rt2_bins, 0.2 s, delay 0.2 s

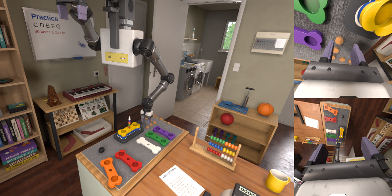R 569 100 817, 0 0 -100, 0 -100 0, 94. L 81 282 80, 0 0 -100, -11 -99 0, 48. Base. Camera 1116 670 763, -86 -33 -39, -38 92 6

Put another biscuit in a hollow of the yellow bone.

0 128 128 128 128 128 128 0 127 129 124 128 128 129 155 128 128 128
